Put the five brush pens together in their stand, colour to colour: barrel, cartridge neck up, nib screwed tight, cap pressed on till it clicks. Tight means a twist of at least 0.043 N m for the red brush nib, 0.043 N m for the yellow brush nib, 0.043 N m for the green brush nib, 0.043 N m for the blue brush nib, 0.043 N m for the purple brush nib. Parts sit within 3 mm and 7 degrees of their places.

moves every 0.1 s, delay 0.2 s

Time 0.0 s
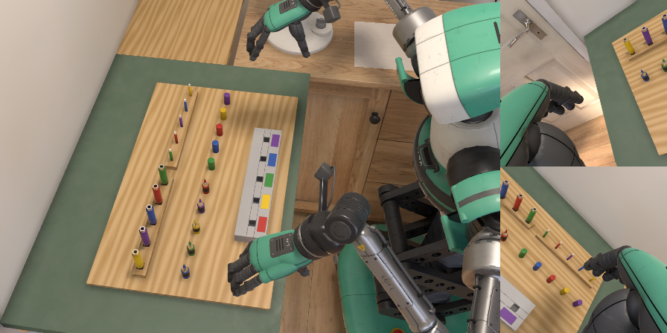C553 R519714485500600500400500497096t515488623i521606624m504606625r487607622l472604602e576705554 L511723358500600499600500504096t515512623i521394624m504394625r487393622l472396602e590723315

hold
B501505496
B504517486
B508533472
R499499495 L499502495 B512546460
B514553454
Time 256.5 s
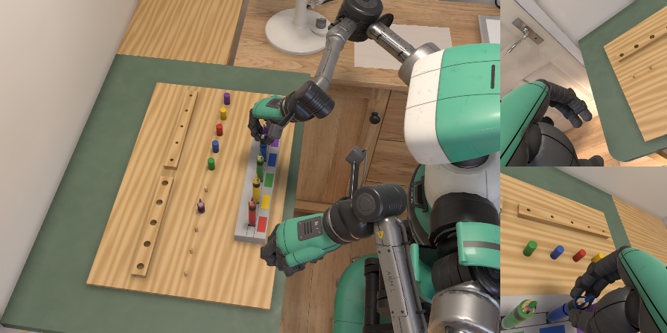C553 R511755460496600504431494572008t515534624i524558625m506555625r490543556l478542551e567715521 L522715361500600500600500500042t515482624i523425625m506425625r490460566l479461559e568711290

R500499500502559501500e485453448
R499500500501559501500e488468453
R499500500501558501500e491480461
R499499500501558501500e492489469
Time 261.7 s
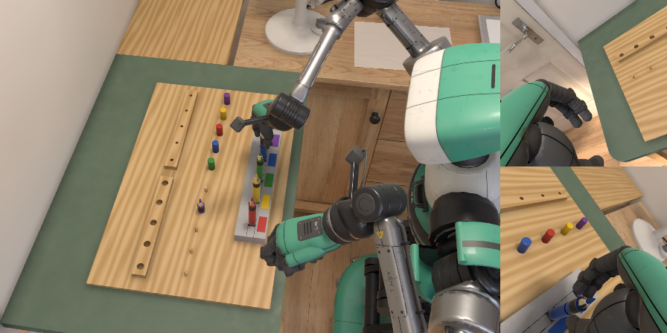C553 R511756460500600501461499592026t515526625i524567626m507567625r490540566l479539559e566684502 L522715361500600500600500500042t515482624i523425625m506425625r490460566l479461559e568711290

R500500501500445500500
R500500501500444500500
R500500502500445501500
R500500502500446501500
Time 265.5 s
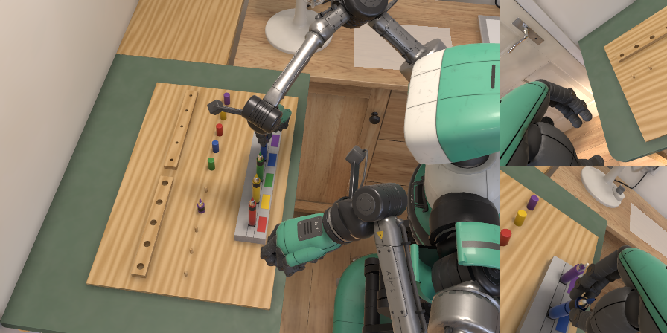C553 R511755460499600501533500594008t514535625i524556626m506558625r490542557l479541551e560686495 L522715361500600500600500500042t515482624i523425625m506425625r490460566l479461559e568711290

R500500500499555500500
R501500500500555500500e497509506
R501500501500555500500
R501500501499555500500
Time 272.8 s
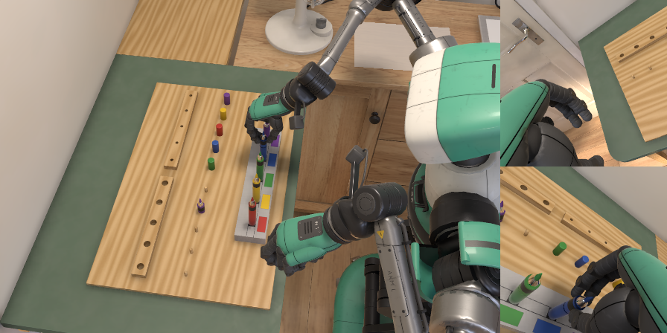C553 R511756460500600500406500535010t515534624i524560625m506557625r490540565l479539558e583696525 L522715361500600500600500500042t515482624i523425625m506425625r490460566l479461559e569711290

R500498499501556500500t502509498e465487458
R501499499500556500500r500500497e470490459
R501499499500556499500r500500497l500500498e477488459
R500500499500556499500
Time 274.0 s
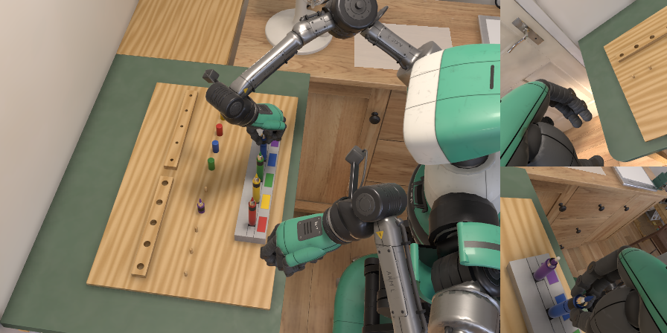C553 R511756460499600501591500541007t514535624i524559625m505555624r490542557l478541552e555691492 L522715361500600500600500500042t515482624i523425625m506425625r490460566l479461559e568711290

R501500501499556500500
R500500501499556500500
R501499501499555500500e524504537
R501500501500555501500e530508542
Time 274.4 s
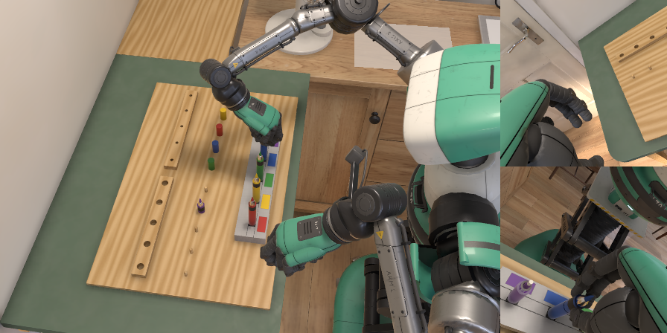C553 R511756460500600501594501465007t514535624i524559625m505555624r490542556l478542551e558694499 L522715361500600500600500500042t515482624i523425625m506425625r490460566l479461559e568711290

R501500501500555501500e536511544
R501500501499555501500
R501499501499555501500e542509536
R501500500499555501500e542511532
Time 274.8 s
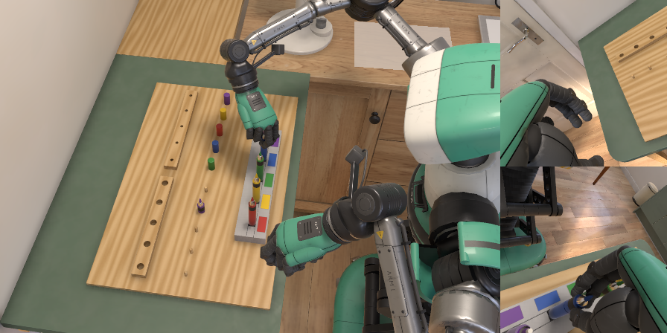C553 R511756461500600502542501409007t514535624i524559625m505555624r490542556l478542551e569696515 L522715361500600500600500500042t515482624i523425625m506425625r490460566l479461559e569711290

R501500499499553501500e538514527
R501499499499536501500
Ri498491497m501499500r500501500
R500499499500503501500t502508498i499492498m501500500
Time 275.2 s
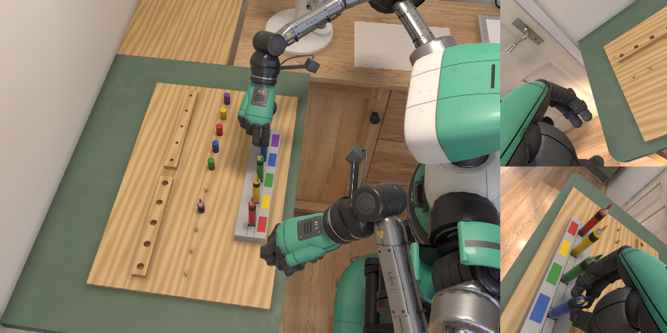C553 R511757461501600500469501405007t514535624i524559625m505555624r490542556l478542551e584700527 L522715361500600500600500500042t515482624i523425625m506425625r490460566l479461559e569711290

Rt502506498i499493498
hold
hold
hold
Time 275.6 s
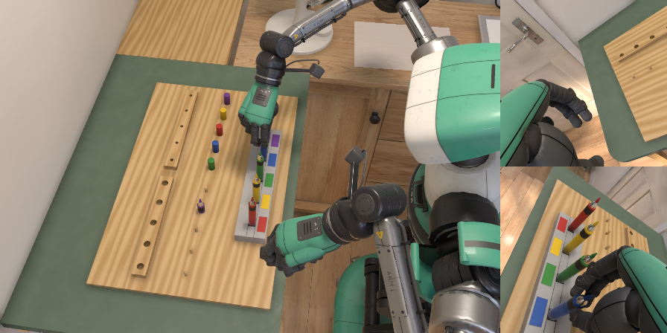C553 R511757460500600500463500407008t514535624i524559626m506556625r490543556l478542551e587701529 L522715361500600500600500500042t515482624i523425625m506425625r490460566l479461559e569711290

R500500500501502500500t501504499i499496499
R500500500501503500500t500501500i500499500
Rt500499500i500501500m500501500
R500499500500497500500t500499500i500502500m500502500
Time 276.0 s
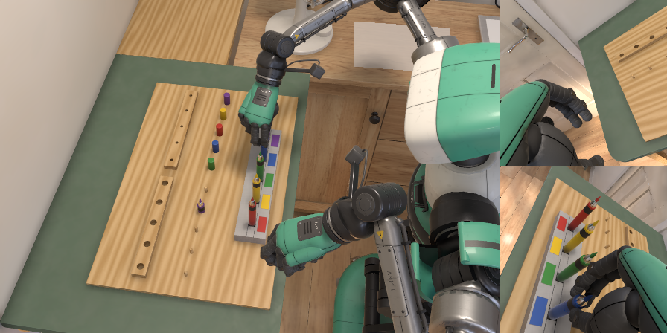C553 R511757461500600501461501408008t514534624i524559626m506556625r490543556l478542551e587701529 L522715361500600500600500500042t515482624i523425625m506425625r490460566l479461559e569711290

R500500501500479500500t500498500i500502500m500503500
R500500500500458500500t500497500i500503500m500503500
R500500499500446500500t500494500i500506500m500509500r500499502l500499502
R500499499500443500500t501495500r500497504l500499503
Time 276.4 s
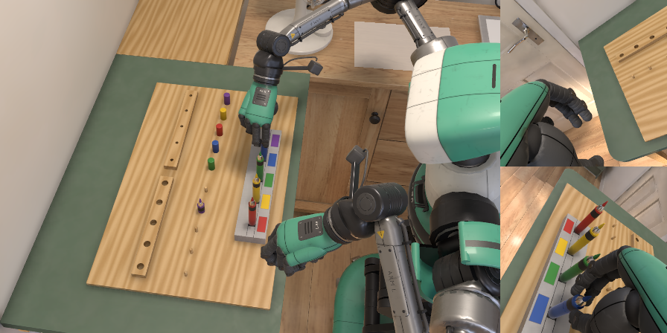C553 R511756461500600501478501402013t514532624i525562626m506558625r490543556l478542551e586701528 L522715361500600500600500500042t515482624i523425625m506425625r490460566l479461559e569711290

R500499499500443500500i499503499r500498507l501497504
R500499499501443499500l501499505
R500499499501443499500i499500500r500500504e463499463
R500499499501443500500r500500502l500500503
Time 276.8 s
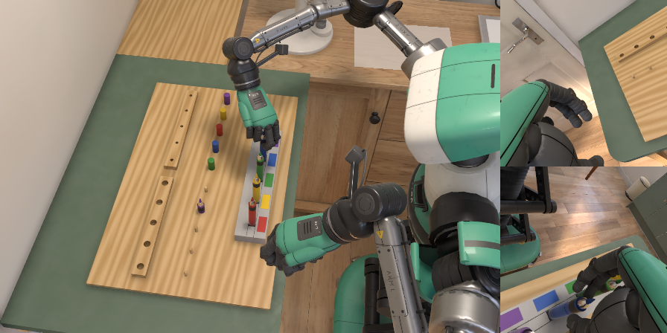C553 R511756461499600500554501416024t515527624i524567625m506566625r490540561l478539554e570704520 L522715361500600500600500500042t515482624i523425625m506425625r490460566l479461559e569711290

R500500499501443500500r500500502
R500500499501443500500r500500502l500500502e482487466 Le500500500
R500500499502443500500e491471464
R501498500502443501500e499465469
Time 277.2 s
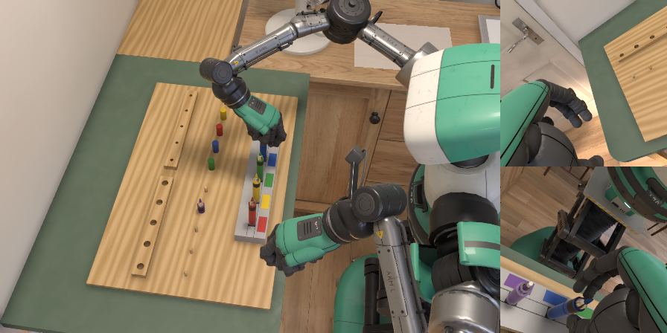C553 R511756460500600499598500481025t515527624i523567626m506567625r490541565l478539558e557704506 L522715361500600500600500500042t515482624i523425625m506425625r490460566l479461559e568711290

R501499500502443501500e503471477
R500499501501443500500e508473484
R500500501501443500500e511475491
R500500500501443500500
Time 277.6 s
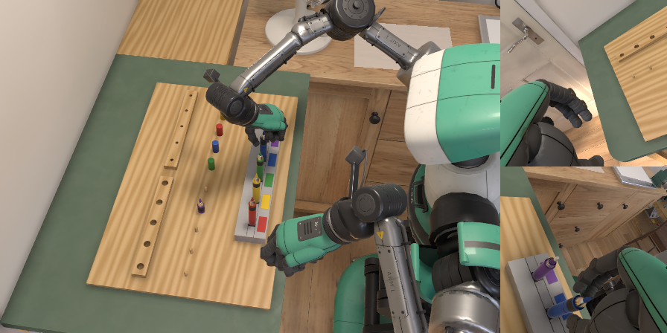C553 R511756460499600500582501557025t515527624i523567626m506567625r490541566l478540559e555693494 L522715361500600500600500500042t515482624i523425625m506425625r490460566l479461559e568711290

R500499500500444500500e516486512
R501500500500444500500
R501500500501444500500
R501500500501443500500
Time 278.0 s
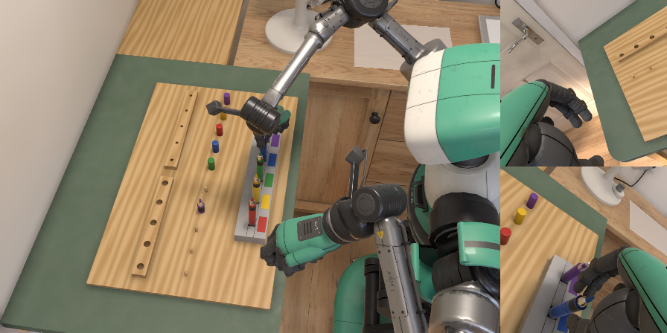C553 R511756460500600500516500599025t515527624i523567626m506567625r490541566l478540559e560685494 L522715361500600500600500500042t515482624i523425625m506425625r490460566l479461559e568711290

R500500501500444500500
R500499501500447500500
R501499501500466500500
R501500500500486500500
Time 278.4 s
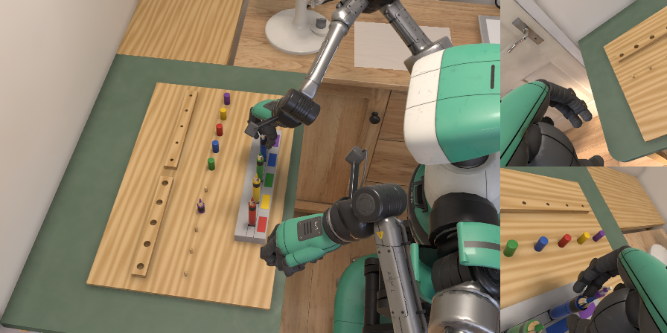C553 R511756460500600501440500580025t515527624i523567626m506567625r490541566l478540559e569685507 L522715361500600500600500500042t515482624i523425625m506425625r490460566l479461559e568711290

R500500499
hold
Rt500502501i500496500m500498501
R500500501500499500500t500504501i500494500m500496501
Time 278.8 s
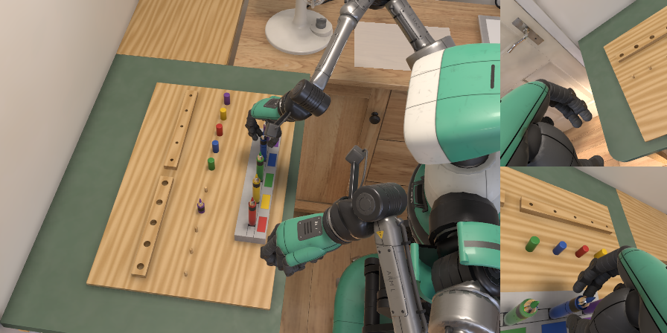C553 R511756460500600501424499565025t515527624i523567626m506567625r490541566l478540559e575688514 L522715361500600500600500500042t515482624i523425625m506425625r490460566l479461559e568711290

R499500501500497500500t500505500i500494500m500496500
Rt500506500i500494500m500494500
Rt500506500i500494500m500494500
Rt500505500i500494500m500495500
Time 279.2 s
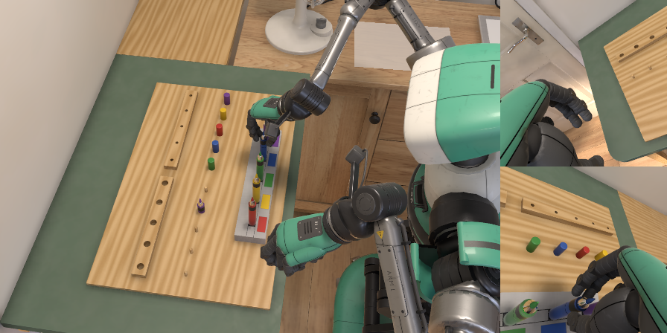C553 R511756460500600501423499564016t515531625i524561626m506563625r490541566l478540559e575688514 L522715361500600500600500500042t515482624i523425625m506425625r490460566l479461559e568711290

Rt500501499i500493499
Rt500507498i500497499m500497499
R500499500500503500500t501515495i499495497m499494497r500500498l501500498
R500499500500522500500t502523492i498493497m499491496r500500497
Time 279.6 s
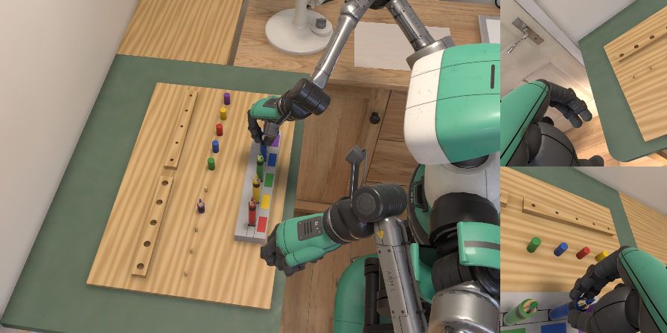C553 R511756460500600501423500564010t515532625i524556626m506559626r490541566l478540559e575688514 L522715361500600500600500500042t515482624i523425625m506425625r490460566l479461559e568711290

R500499500500543500500t503522492i498491496m499491495l501500497
R500500499500555500500i497490496m500490495r500500497e470492460
R500499498500558500500r500500497l501500498
R500499499500559500500l500500498
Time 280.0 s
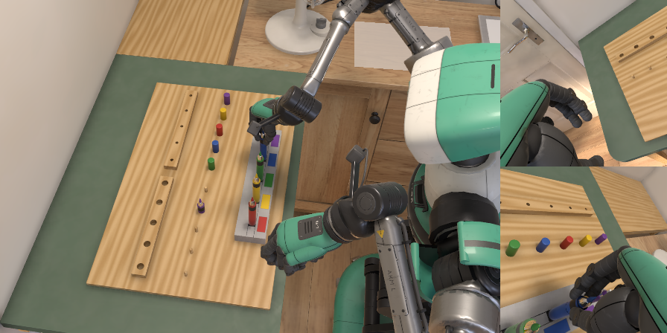C553 R511756461500600500453500588007t515536624i524557625m506558625r490540563l479540557e570686509 L522715361500600500600500500042t515482624i523425625m506425625r490460566l479461559e568711290

R500499500500558500500r500500497l500500498e480501469
R500500500500558500500e486499473
R500499500500558500500r500501497l500501498
R500500500499558500500e490510493
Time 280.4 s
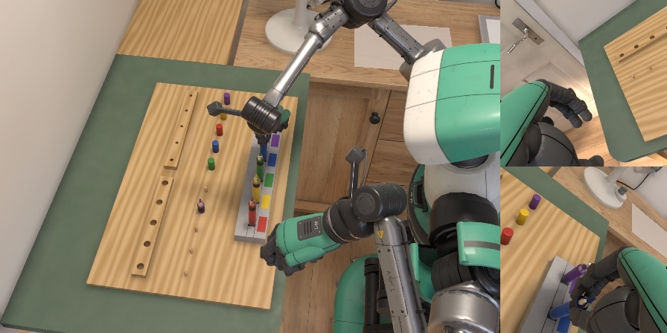C553 R511756461500600501533499595007t515536624i523557625m506558625r490540560l479540554e560686495 L522715361500600500600500500042t515482624i523425625m506425625r490460566l479461559e568711290

R500499501499557500500
R500499501499557500500r500501498l500501498
R500500501500554500500
R500500500500535500500
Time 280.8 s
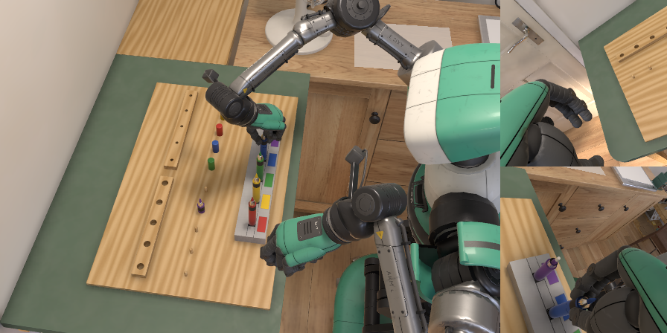C553 R511756460500600501591500541007t515536624i523557625m506558625r490541558l478541553e556689490 L522715361500600500600500500042t515482624i523425625m506425625r490460566l479461559e568711290

R501500500500514500500
Rr499501499
hold
R500499501500503500500
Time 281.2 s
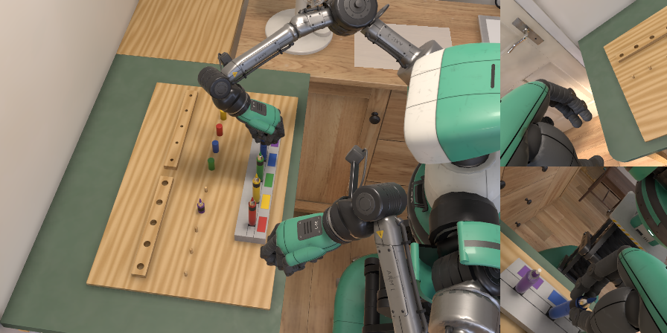C553 R511756460500600501600500500007t515536624i523557625m506558625r490542556l478541551e556691494 L522715361500600500600500500042t515482624i523425625m506425625r490460566l479461559e568711290

R500500501499522501500
R500500501499543501500
R501500502500554500500e520508537
R502500502500557500500e525512544
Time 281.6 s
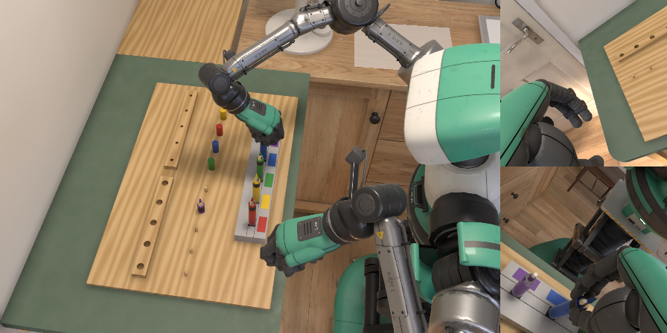C553 R511756460499600501598501481007t515536624i523557625m506558625r489543556l478541551e557691496 L522715361500600500600500500042t515482624i523425625m506425625r490460566l479461559e568711290

R501500501499557500500e531515547
R501499500499554500500
R501499500499535500500
R501499499499515501500t508520493m499487494
